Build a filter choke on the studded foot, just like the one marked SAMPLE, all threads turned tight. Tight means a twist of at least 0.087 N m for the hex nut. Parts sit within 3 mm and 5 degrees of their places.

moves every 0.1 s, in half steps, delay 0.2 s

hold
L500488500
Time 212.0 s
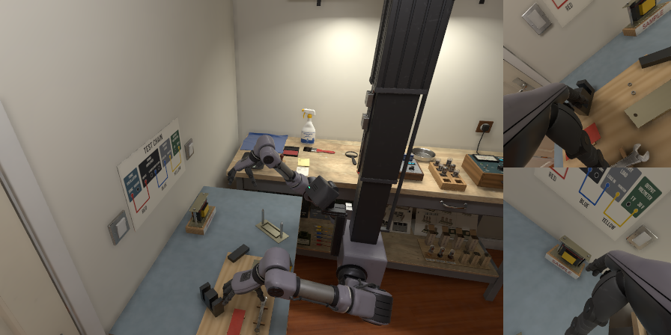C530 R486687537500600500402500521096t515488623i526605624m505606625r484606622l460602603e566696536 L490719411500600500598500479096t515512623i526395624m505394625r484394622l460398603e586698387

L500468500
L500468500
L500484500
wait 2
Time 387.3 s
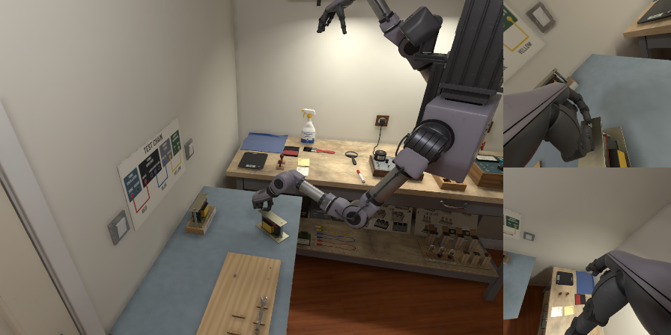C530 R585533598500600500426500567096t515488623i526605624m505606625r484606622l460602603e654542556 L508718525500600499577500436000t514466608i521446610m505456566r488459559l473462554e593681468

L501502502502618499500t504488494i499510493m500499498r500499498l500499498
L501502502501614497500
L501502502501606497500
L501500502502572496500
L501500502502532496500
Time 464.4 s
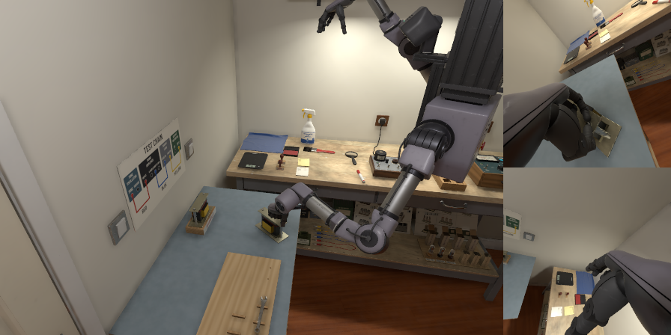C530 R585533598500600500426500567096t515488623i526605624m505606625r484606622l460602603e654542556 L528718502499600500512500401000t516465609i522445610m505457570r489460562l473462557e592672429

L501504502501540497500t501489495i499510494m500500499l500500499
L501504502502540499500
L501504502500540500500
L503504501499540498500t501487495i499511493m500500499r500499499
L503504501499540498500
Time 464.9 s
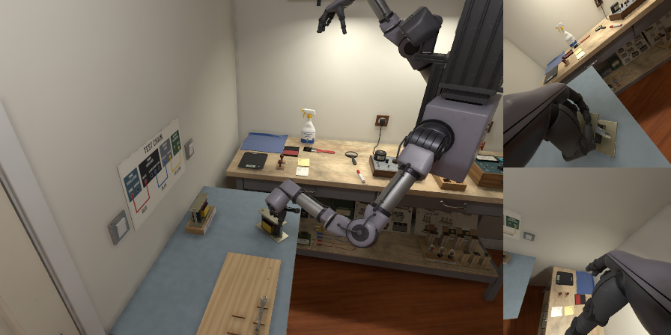C530 R585533598500600500426500567096t515488623i526605624m505606625r484606622l460602603e654542556 L528718502499600500476500403000t516465608i522445610m505456569r489460562l473462555e587671436

L503504501499540498500t501486494i499512492r500499498l500499499
L503504501500538500500
L503504501500538500500t502486493i499514491m500500499
L503506501497536499500
L501504502497526499500t502485492i499515490m500499499l500500499
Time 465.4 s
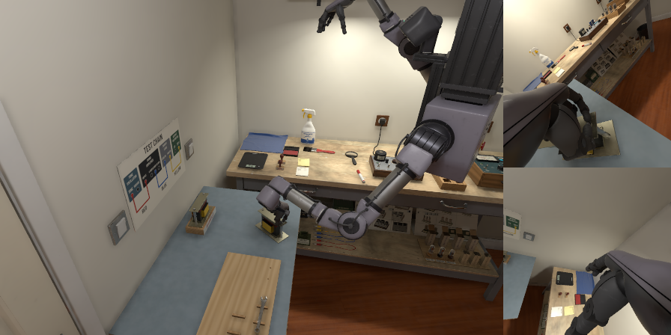C530 R585533598500600500426500567096t515488623i526605624m505606625r484606622l460602603e654542556 L529718502499600501444500417000t516464608i522445610m505456568r488458560l473461554e582671446

hold
Lt502483491i499516489m500500499r500500499
hold
L500500500500500500500
Lt502482490i499517488m500500499l500500499
hold
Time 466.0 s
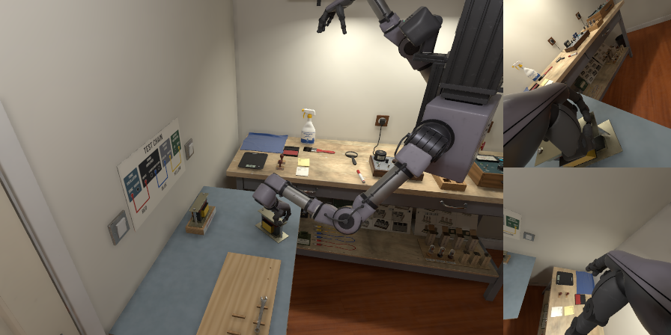C530 R585533598500600500426500567096t515488623i526605624m505606625r484606622l460602603e654542556 L529718502499600500432500427000t516465609i522445610m505456566r488458559l473461553e581671450

Lt503480489i499518487m500499499r500499499
Lt502483491i499516489
L501502502500496500500t501492497i500507496r500500499
L501506502500488500500t500501500i500500499m500501501r500501501
L500506500500476500500i500499500
L500506500500464500500t500501500
L499504498500436500500t500502500i500498500
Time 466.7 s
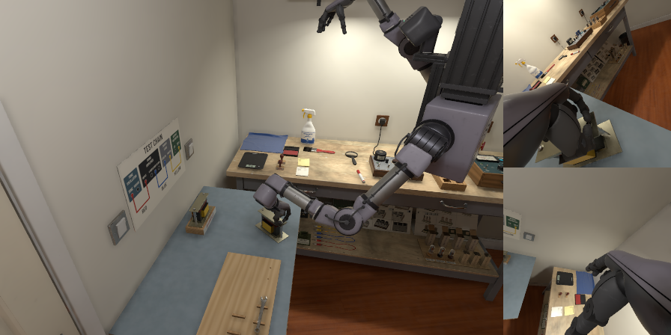C530 R585533598500600500426500567096t515488623i526605624m505606625r484606622l460602603e654542556 L529718502499600500439499421000t516465608i522445609m505456566r488459559l473461552e582671448

L499502498500404500500t500503500i500497500
L498502497502388499500t500506500i501492500m500500501r500500501l500500502
L498502497503384501500t500506500i501492500m500500504r500501504l500501504
L501502497503382501500t500506500i501493500m500500506r500501505l500501505
L501500497501382502500i500496501m500500506r500501505l500501504
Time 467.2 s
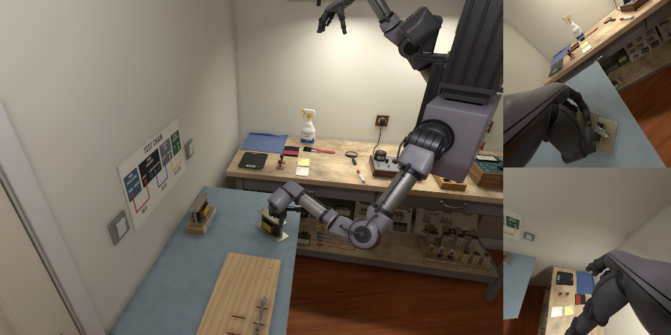C530 R585533598500600500426500567096t515488623i526605624m505606625r484606622l460602603e654542556 L528719502500600498515498401008t516470608i522439609m505457567r488459560l473461554e593673429

L501500497501382502500t500499500i500499500m500500505r500500504l500501504
L501500497501384502500t501492498i500506498m500500501r500500501l500500501
L502502496499382503500t502484495i499513494m500500497r500500498l500500498
L502500499498380501500t503479491i499519490r500500497
L502500499498384501500t499505502i500497503m500500502r500500501l500500501
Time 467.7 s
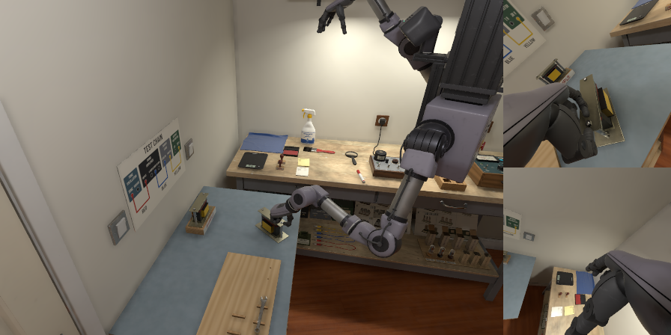C530 R585533598500600500426500567096t515488623i526605624m505606625r484606622l460602603e654542556 L528719501501600501593499464002t516466606i522441607m505457573r489460565l473462558e613687442

L502500499497382502500t500504501i500498502m500500502r500500501l500500502
L503500498496382500500t501504501i500497502m500500499r500500499l500499500
L504498502497386499500t500502501i500496501m500500501r500500502l500500501
L503498501497418499500i501496502r500500502
L501498502498462501500
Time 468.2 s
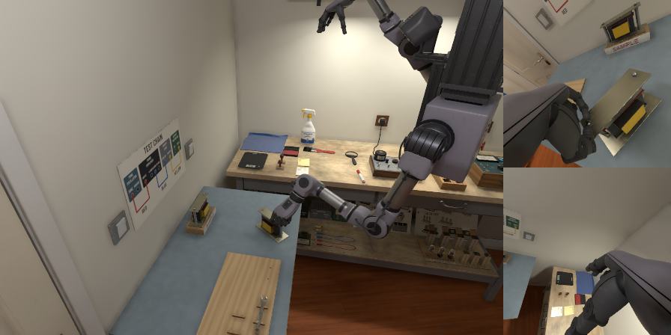C530 R585533598500600500426500567096t515488623i526605624m505606625r484606622l460602603e654542556 L529719500501600501579499562005t516468607i522441608m505457572r489460564l473462558e615689472

hold
hold
L500498500497502499500t500498500i500501500
L500498500499504498500t500494500i500505500
L500498500500506500500
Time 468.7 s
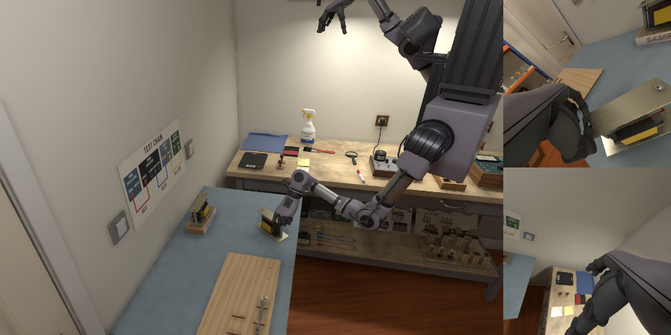C530 R585533598500600500426500567096t515488623i526605624m505606625r484606622l460602603e654542556 L529718500500600500568500573007t516469608i522438610m505457574r489460566l473462559e613688476

L500500500500506500500i500505500
L500500500500506500500t500502500i500505500
L499500498500510500500i500505500
L499502498500522500500t501498499i500503498
L500502500500532500500t501496498i500503497m500500499r500500499l500500499
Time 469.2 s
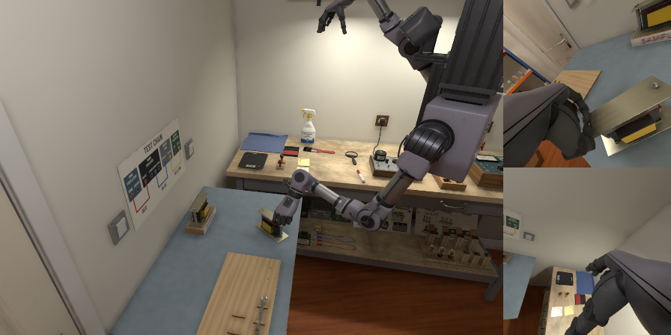C530 R585533598500600500426500567096t515488623i526605624m505606625r484606622l460602603e654542556 L529718500500600500572500569000t516466608i522445610m505457574r489460566l473462559e614689475

L500502500500538500500t501494498i500504497m500500498r500500498l500500498
L500500500500540500500t500495499
L500500500500542500500t500494498i500506497m500500498r500500498
L498502501500540500500m500500498r500500498l500500499
L498502501500540500500t500493497i499508496m500500498
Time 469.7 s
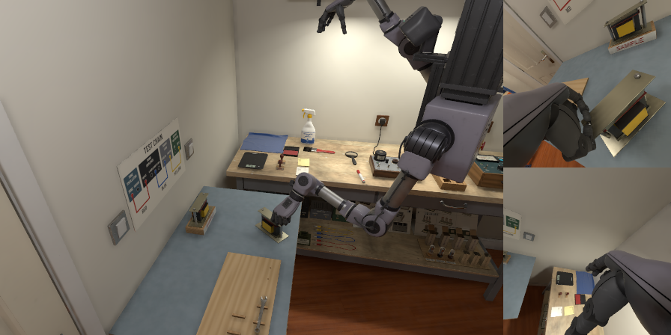C530 R585533598500600500426500567096t515488623i526605624m505606625r484606622l460602603e654542556 L529718500501600500591500542000t516465608i522445610m505457572r489460564l473462557e617690467

L500502500503540501500r500500498l500499499
L500502500503540501500t501492497i499508496m500500499l500499499
L500502500500540500500
L500502500500540500500t501491496i499509495m500500499r500499499l500500499
L501502502500540500500
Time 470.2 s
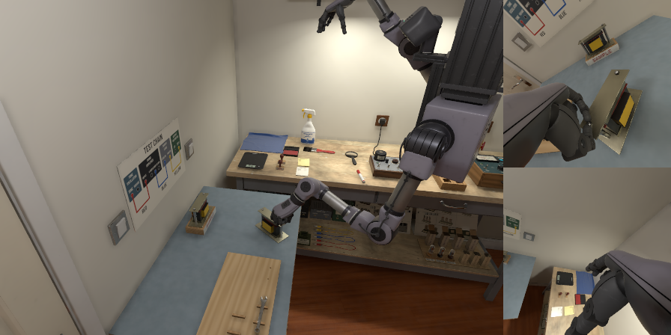C530 R585533598500600500426500567096t515488623i526605624m505606625r484606622l460602603e654542556 L528718500500600500600500506000t516465608i522445610m505457570r489460562l473461556e618690456

L501502502500540500500t501490495i499511494m500500499l500500499
L500504500500540500500
L500504500502540499500t502488494i499512493m500499499r500500499l500500499
L500504500502538499500
L501504502500530500500t502486493i499513492m500500499
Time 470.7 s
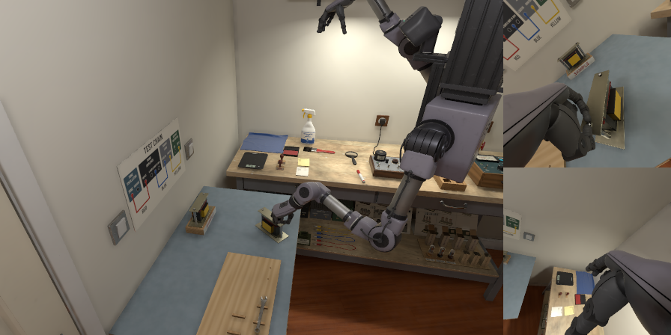C530 R585533598500600500426500567096t515488623i526605624m505606625r484606622l460602603e654542556 L528718501500600500596500470000t515465608i522446610m505456569r488459561l473461555e614688445

L501504502500520500500
L503504501500514500500
L501500502500498500500t502484492i499514491m500500499r500500499l500499499
hold
Lt502483491i499515490m500499498
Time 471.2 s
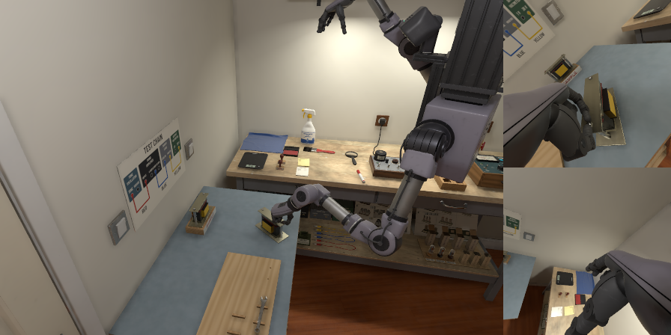C530 R585533598500600500426500567096t515488623i526605624m505606625r484606622l460602603e654542556 L528718501500600499590500456000t516465609i522446610m505456568r488459560l473461554e612686440

Lt503483490i499516489r500499499
hold
L500502500t503481489i499517488l500500499
L500502500500504500500
L500502500500508500500t504480488i499518487m500500499r500500499
L500504500500514500500
L500504500500520500500t504479487i499519486
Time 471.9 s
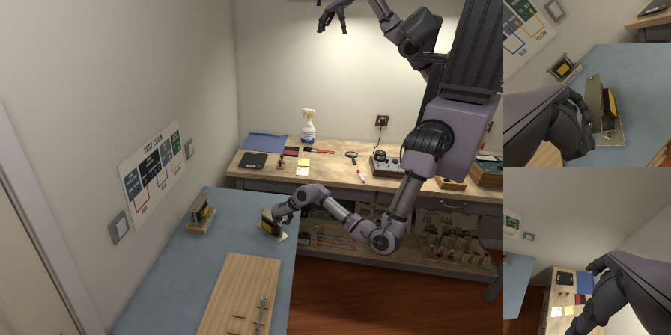C530 R585533598500600500426500567096t515488623i526605624m505606625r484606622l460602603e654542556 L528718501500600500590500455000t515465609i522446610m505455565r488458558l472461553e612686440

L501502502500522500500
L501502502500520500500t504478486i499520485m500500499l500499499
L500502500500520500500
L500502500500520500500t504477485i498521484r500499499
L500502500500514500500
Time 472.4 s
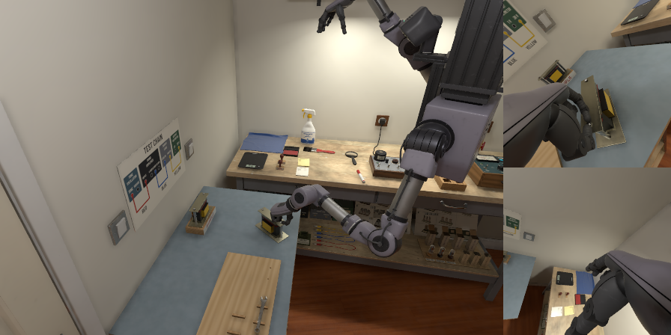C530 R585533598500600500426500567096t515488623i526605624m505606625r484606622l460602603e654542556 L528718501499600500582500442000t515465609i522446610m505455564r488458557l472460552e609683435

Lt504476484i498522483m500500499l500500499
hold
L501504502500502500500
hold
hold
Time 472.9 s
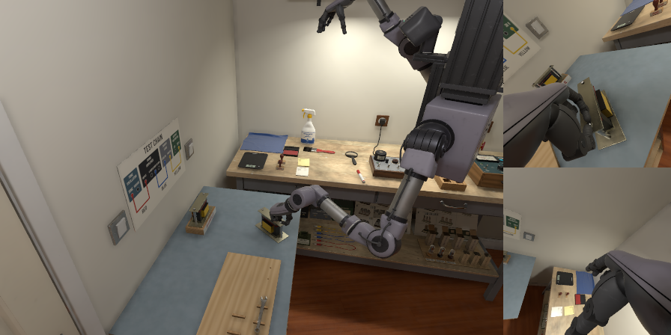C530 R585533598500600500426500567096t515488623i526605624m505606625r484606622l460602603e654542556 L528718501499600500577500436000t516465609i522446610m505455563r488457556l472460551e608682434

L501500502500500500500
hold
hold
hold
L500500500500500500500
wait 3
Lt504476485i498521484r500500499
Lt502488493i499511493
Lt500501500i500501500r500500501
Li500499500r500500501
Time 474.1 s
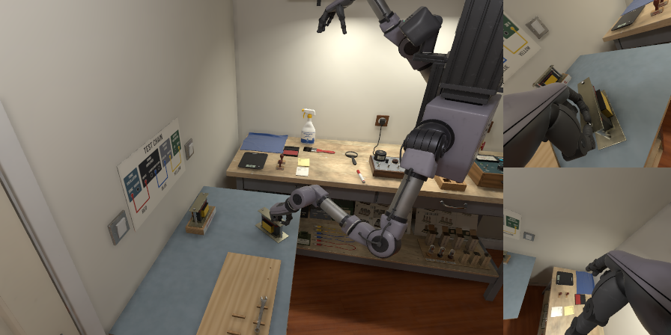C530 R585533598500600500426500567096t515488623i526605624m505606625r484606622l460602603e654542556 L528718501499600500577500437000t516465609i521446610m505455563r488457556l472460551e608682434

Lt500501500
Lt500501500i500498500
Lt500503500i500496500m500501502r500501502l500501502
Lt500505500i501493500m500501505r500502504l500501504
Lt500507500i501491500m500502507r500502506l500501504
Lt500504499i501494499m500501507r500502506l500501505
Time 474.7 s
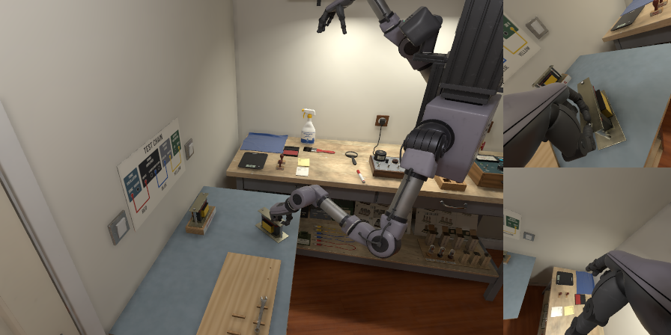C530 R585533598500600500426500567096t515488623i526605624m505606625r484606622l460602603e654542556 L528718501499600500577500436004t516468609i522442610m505456565r488458559l472461553e608682434

Lm500500506r500501505l500501504
Lm500499504l500501504
hold
Lr500500501
hold
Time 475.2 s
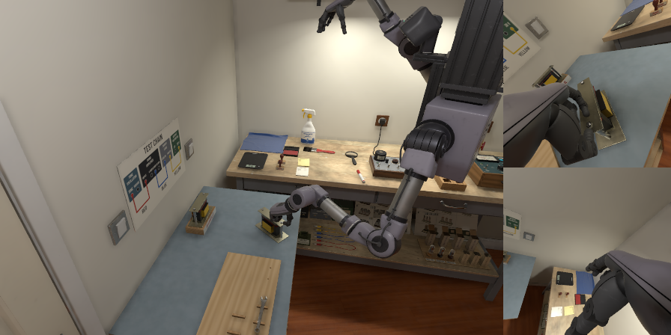C530 R585533598500600500426500567096t515488623i526605624m505606625r484606622l460602603e654542556 L528718501499600500577500436011t516472608i522436609m505457574r489460565l473462559e608682434

hold
L501484502500502500500t500502500i500498500
L504466500t500506500i501494500
L513444499t500509501i501491500
L525432499t500510500i501490500
L537426499t500507500
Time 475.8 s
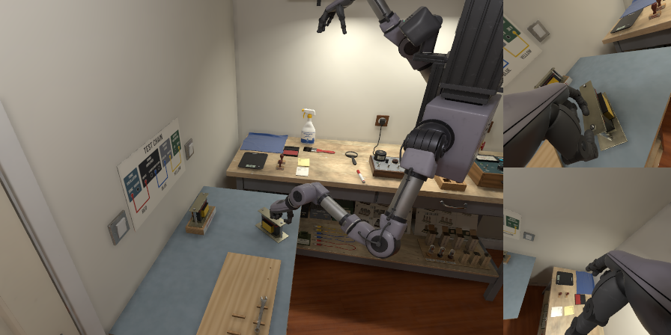C530 R585533598500600500426500567096t515488623i526605624m505606625r484606622l460602603e654542556 L529711501499600500577500436019t516477608i523430609m505456574r489460566l473462559e606680431

L546428499
L546440499
L537454499
L522472498
L509490499
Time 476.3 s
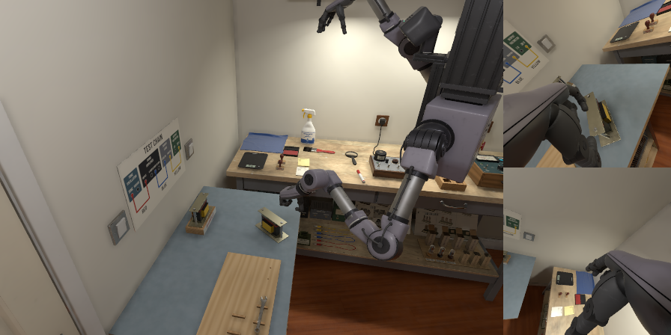C530 R585533598500600500426500567096t515488623i526605624m505606625r484606622l460602603e654542556 L540694501499600500577501436029t515484608i524424609m505456574r489460566l473462559e604676424

hold
hold
hold
hold
hold
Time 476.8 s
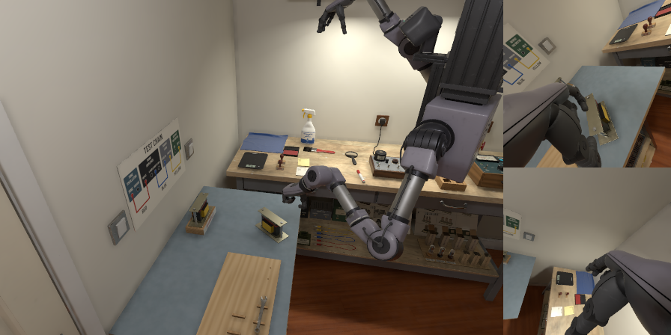C530 R585533598500600500426500567096t515488623i526605624m505606625r484606622l460602603e654542556 L541693501499600500577500436029t515484608i524424609m505456574r489460566l473462559e603675423

hold
hold
hold
hold
hold
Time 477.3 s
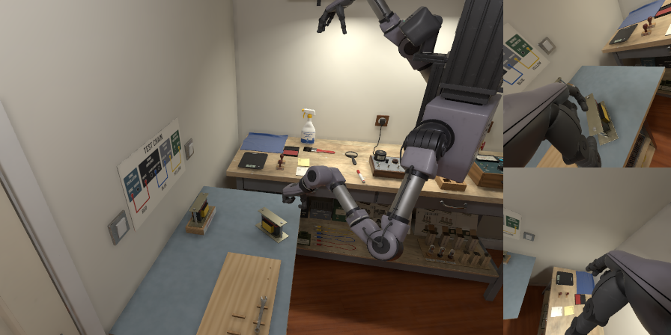C530 R585533598500600500426500567096t515488623i526605624m505606625r484606622l460602603e654542556 L540693501499600500577500436029t515484608i524424609m505456574r489460566l473462559e603675423

done
